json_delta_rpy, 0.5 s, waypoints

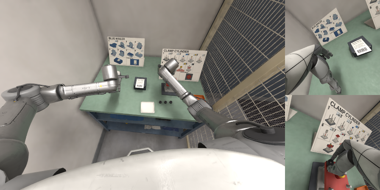R 725 -347 137, 0 2 -100, 76 -64 -1, 9, tips 15 32 134, 17 68 135, 7 47 71, -11 44 63. L 643 81 209, 0 0 -100, -100 0 0, 104, tips 9 10 133, 25 -112 135, 6 -113 135, -11 -113 131. Base. Camera 128 -12 755, 57 -9 -82, -16 -99 0

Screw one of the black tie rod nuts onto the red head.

{"right": {"position": {"x": 2.3, "y": 1.7, "z": 2.0}, "rotation": {"roll": -1.2, "pitch": 0.0, "yaw": -16.7}, "grip": 0.11, "thumb": {"thumb_x": -0.1, "thumb_y": -0.8, "thumb_z": -0.8}, "index": {"index_x": -0.2, "index_y": 2.1, "index_z": 0.3}, "middle": {"middle_x": 0.0, "middle_y": 0.0, "middle_z": 1.5}, "ring": {"ring_x": 0.0, "ring_y": -0.9, "ring_z": 1.5}}, "left": {"position": {"x": 0.4, "y": 0.5, "z": -0.3}, "rotation": {"roll": 0.3, "pitch": 0.0, "yaw": 0.0}}, "base": {"forward": -0.2, "left": 0.8, "turn_left": 0.0}}
